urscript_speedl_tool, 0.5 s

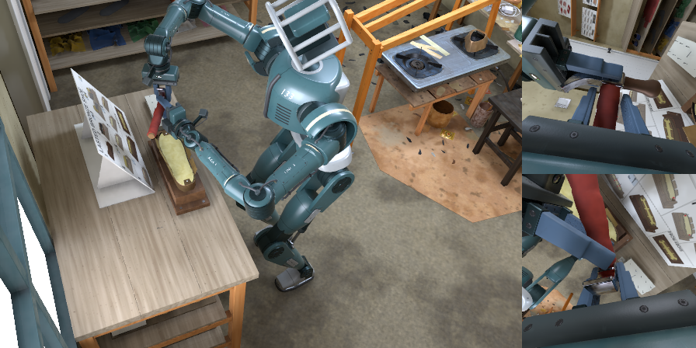R -247 1217 1331, 3 100 -1, -100 3 9, 25. L -251 1218 1294, -62 2 79, 1 100 -2, 39. Base. Camera 1476, 5 77 64, 100 -7 0

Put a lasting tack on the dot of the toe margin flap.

speedl(in_tool([0.000, 0.000, 0.000, 0.00, 0.00, 0.00]), a=5) # right
rq_move(255) # right
speedl(in_tool([0.005, 0.001, 0.007, -0.02, -0.03, -0.03]), a=5) # left
rq_move(254) # left
set_base([0.000, 0.000, 0.000])
